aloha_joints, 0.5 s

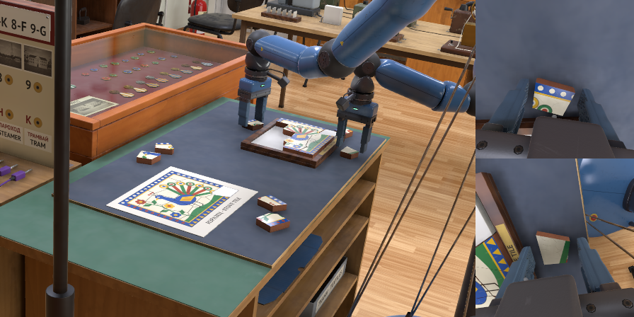R joints -46 0 107 0 -108 120, 327 37 42, 0 0 -100, -96 -27 0, 58. L joints -11 36 53 0 -89 17, 632 111 32, 0 0 -100, 10 -99 0, 66. Torso joints 702. Base. Camera -669 1574 687, 63 -69 -37, -71 -70 10
[-0.187, 0.635, 0.924, 0.000, -1.561, 0.292, 0.71, -0.798, 0.006, 1.875, -0.002, -1.880, 2.094, 0.61, 0.702, 0.000, 0.000, 0.000]

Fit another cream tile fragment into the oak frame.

[-0.187, 0.636, 0.928, 0.000, -1.567, 0.295, 0.42, -0.798, 0.006, 1.874, -0.002, -1.880, 2.094, 0.61, 0.702, 0.000, 0.000, -0.001]
